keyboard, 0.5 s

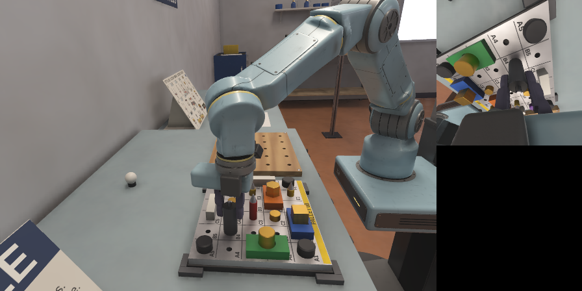R 20 301 405, 0 100 0, -96 0 28, 25. Base. Camera 359, -2 38 92, 100 5 0

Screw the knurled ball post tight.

> a9 s8 e59 x25
